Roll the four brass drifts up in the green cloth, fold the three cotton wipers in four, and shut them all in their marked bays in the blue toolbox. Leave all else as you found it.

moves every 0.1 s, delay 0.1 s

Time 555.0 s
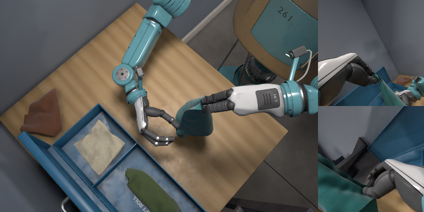C574 R513686284593503462462500407025t515527624i521567625m504567625e513671385 L528630288438577513577557530000t513461625i520450626m504451626e636623249

hold
hold
hold
hold
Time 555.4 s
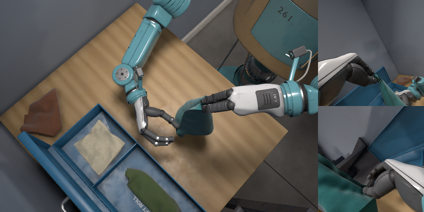C574 R513686284593503462462500407025t515527624i521567625m504567625e513671385 L528630288438577513577557529000t513461625i520450626m504451626e636623249

R502500499
R503500498
R504500497
R504501497
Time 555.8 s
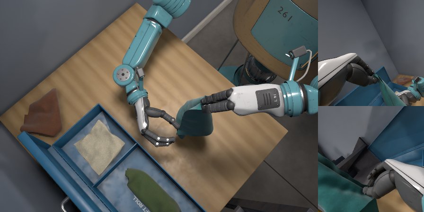C574 R514686283593503462462500407025t515527624i521567625m504567625e513671384 L528630288438577513577557530000t513461625i520450626m504451626e636623249

R504501497
R504501497
R504500498
R503500498
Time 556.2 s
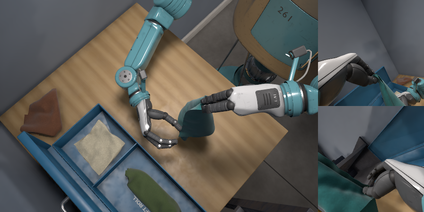C574 R515686282593503462462500407025t515527624i521567625m504567625e514672384 L528630288438577513577557530000t513461625i520450626m504451626e636623249

R502500498
R502500499
hold
R500500500
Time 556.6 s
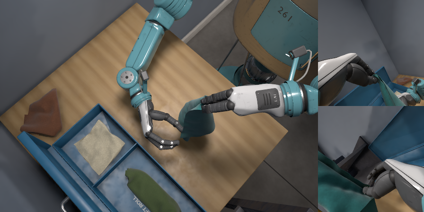C574 R516686282593503462462500407025t515527624i521567625m504567625e514672384 L528630288438577513577557530000t513461625i520450626m504451626e636623249

hold
hold
hold
hold
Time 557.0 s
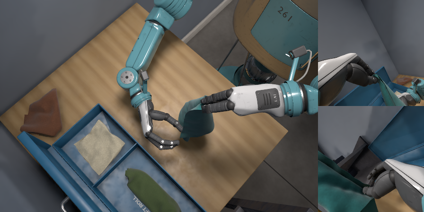C574 R516686282593503462462500407025t515527624i521567625m504567625e514672384 L528630288438577513577557530000t513461625i520450626m504451626e636623249

hold
hold
hold
hold
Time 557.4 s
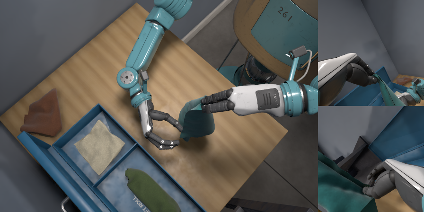C574 R516686282593503462462500407025t515527624i521567625m504567625e514672384 L528630288438577513577557530000t513461625i520450626m504451626e636623249

hold
R499501499
R498502498
R498501498
R498501498
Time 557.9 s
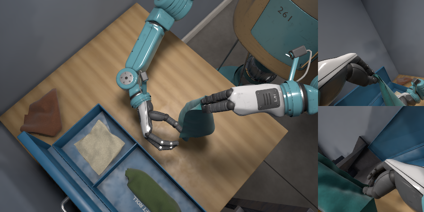C574 R515687281593503462462500407025t515527624i521567625m504567625e514671382 L528630288438577513577557530000t513461625i520450625m504451626e636623249

R497501498
R497501498
R498501498
R499502499
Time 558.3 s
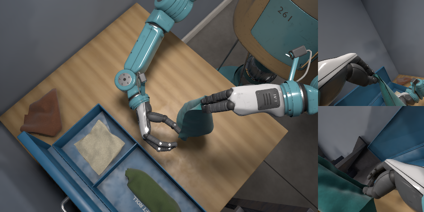C574 R514687280593503462462500407025t515527624i521567625m504567625e514671380 L528630288438577513577557530000t513461625i520450625m504451626e636623249

R499501500
hold
hold
hold
hold
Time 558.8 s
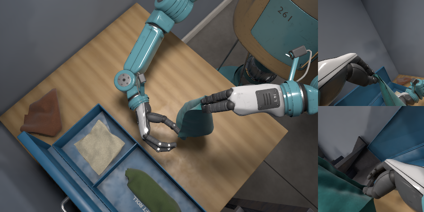C574 R514688280593503462462500407025t515527624i521567625m504567625e514671380 L528630288438577513577557529000t513461625i520450625m504451626e636623249

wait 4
R501500500500499500500 L501500500500501500500
R501500501500498500500 L501500500500503500500
R501500501500498500500 L501500500500504500500
R502500502500498500500 L501500500500505500500
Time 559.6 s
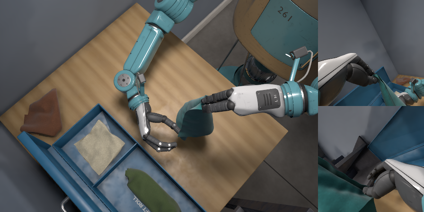C574 R514688281593503464464500407025t515527624i521567625m504567625e514670379 L528630288438577514577557527000t513461625i520450625m504451626e637623248

R503499502500497500500 L502500501500506500500
R503500503500496500500 L502500501500507500500
R503500503500495500500 L502500501500507500500
R503500503500495500500 L502500501500508500500
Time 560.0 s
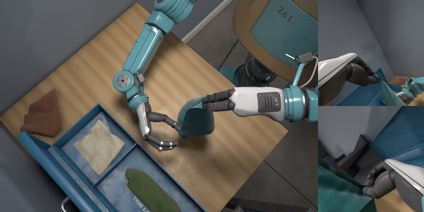C574 R516688282595503468468500405025t515527624i521567625m504567625e514669378 L529630288440577520580557520000t513461625i520450625m504451626e640622248

R503500503500496500500 L502500501500508500500
R503500503500496500500 L502500501500508500500
R503500503500496500500 L502500500500508500500
R503500503500496500500 L502500500500507500500
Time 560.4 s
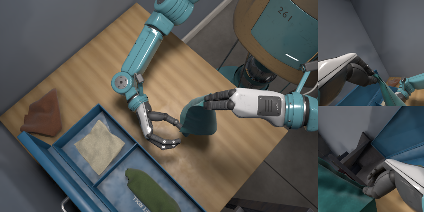C574 R517688283597503474474500403025t515527624i521567625m504567625e514668376 L530630289442577526581557511000t513461625i520450625m504451626e642620247

R503500502500496500500 L502500501500506500500
R503500502500497500500 L502500501500506500500
R502500502500497500500 L501500500500505500500
R501500502
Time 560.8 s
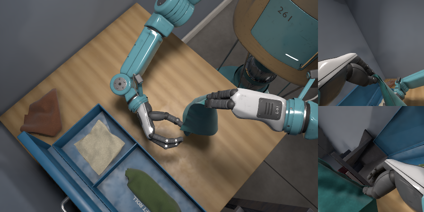C574 R518688285598503479479500402025t515527624i521567625m504567625e514667374 L531630290445577532582557503000t513461625i520450625m504451626e644617247

L500499500501501500500e501496500
L501500501500501500500e501497500
Le501497500
L500500500
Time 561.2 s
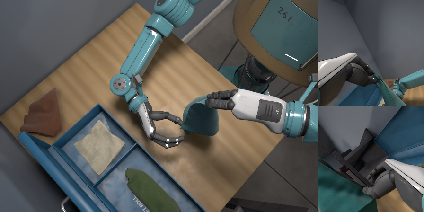C574 R519688285598503480480500402025t515527624i521567625m504567625e514667374 L531630290446577533582557502000t513461625i520450625m504451626e644616247

hold
hold
hold
hold
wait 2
